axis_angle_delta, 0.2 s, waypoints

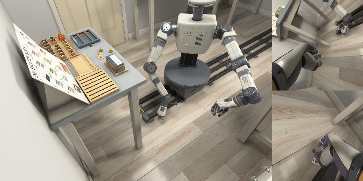R 465 -176 22, 0 0 -100, 97 -25 0, 13, tips 17 27 106, 17 67 108, 6 43 74, -10 40 66, -21 39 60. L 732 168 538, 27 -17 -95, 23 97 -11, 13, tips 15 -33 125, 24 -60 125, 7 -61 126, -10 -40 66, -21 -39 60. Base. Camera 1471 -110 1467, -66 -20 -72, -23 97 -6

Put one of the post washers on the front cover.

right position: -0.1 0.0 -2.0; rotation: -0.46 -0.88 -0.11 0.1; gripper: 1.4; thumb: 0.0 0.0 0.0; index: 0.0 0.0 0.0; middle: 0.0 -0.1 0.0; little: 0.0 0.0 0.0
left position: 0.0 0.0 0.0; rotation: -0.65 -0.76 -0.05 0.1; gripper: 1.4; thumb: 0.0 0.0 0.0; ring: 0.0 0.0 0.0; little: 0.0 0.0 0.0
base: 0.0 0.0 0.0
